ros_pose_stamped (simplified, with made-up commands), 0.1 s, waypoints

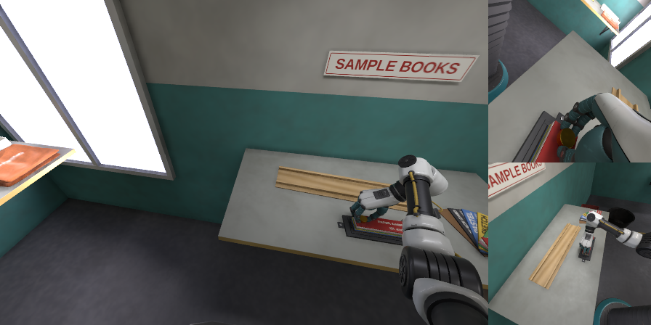R 535 -357 62, 0 -1 -100, 4 100 -1, 18, tips 15 30 124, 25 64 125, 5 63 125, -10 40 60, -21 40 54. Base. Camera 81 7 662, 76 11 -64, 14 -99 0
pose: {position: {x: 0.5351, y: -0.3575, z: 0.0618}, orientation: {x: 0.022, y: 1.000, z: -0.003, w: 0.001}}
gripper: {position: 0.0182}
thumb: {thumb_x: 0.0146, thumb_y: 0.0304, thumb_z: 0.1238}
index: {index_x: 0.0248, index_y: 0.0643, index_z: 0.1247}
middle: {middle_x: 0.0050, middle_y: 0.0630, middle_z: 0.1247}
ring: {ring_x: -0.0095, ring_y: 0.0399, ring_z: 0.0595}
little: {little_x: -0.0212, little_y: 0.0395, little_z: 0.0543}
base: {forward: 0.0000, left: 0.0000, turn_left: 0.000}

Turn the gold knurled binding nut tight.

pose: {position: {x: 0.5333, y: -0.3568, z: 0.0598}, orientation: {x: 0.229, y: 0.973, z: -0.003, w: 0.000}}
gripper: {position: 0.0041}
thumb: {thumb_x: 0.0189, thumb_y: 0.0626, thumb_z: 0.1098}
index: {index_x: 0.0219, index_y: 0.0491, index_z: 0.1192}
middle: {middle_x: 0.0054, middle_y: 0.0474, middle_z: 0.1173}
ring: {ring_x: -0.0096, ring_y: 0.0400, ring_z: 0.0583}
little: {little_x: -0.0212, little_y: 0.0406, little_z: 0.0526}
base: {forward: 0.0001, left: 0.0001, turn_left: 0.000}
